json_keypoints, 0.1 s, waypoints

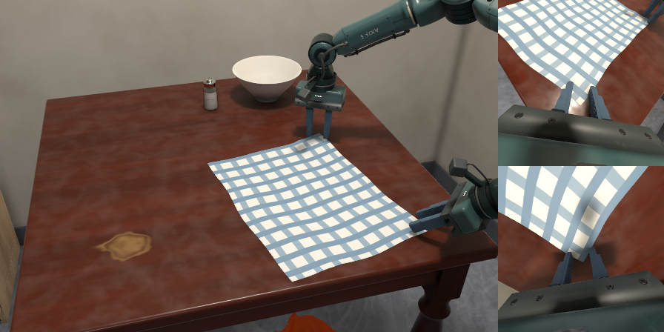R 381 -647 17, 0 2 -100, 84 -55 -1, 30. L 312 -277 21, 50 -55 -67, -74 -67 0, 30. Camera 806 380 664, -20 -80 -56, -97 24 -1
{"right": {"points": [380.7, -650.0, 136.8, 359.6, -633.4, 17.1, 401.7, -661.1, 16.5]}, "left": {"points": [251.7, -211.1, 101.4, 293.1, -293.7, 20.9, 330.0, -260.3, 21.0]}}

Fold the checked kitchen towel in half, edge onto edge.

{"right": {"points": [380.1, -649.5, 133.8, 359.6, -633.4, 14.0, 401.7, -661.0, 13.7]}, "left": {"points": [253.4, -212.0, 99.8, 293.5, -294.6, 18.7, 331.0, -261.8, 19.1]}}
